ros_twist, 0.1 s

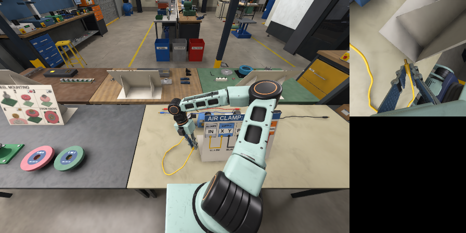R 329 21 85, -31 -39 -87, -44 -75 49, 14. Base. Head 0 49. Camera -2 136 730, 66 0 -75, 0 -100 0

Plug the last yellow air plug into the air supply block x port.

twist: {linear: {x: 0.254, y: -0.123, z: -0.048}, angular: {x: -0.04, y: -0.16, z: 0.91}}
gripper: {position: 0.000}
cmd_vel: {linear: {x: 0.000, y: 0.000}, angular: {z: 0.00}}
head: {pan: 0.00, tilt: 0.00}
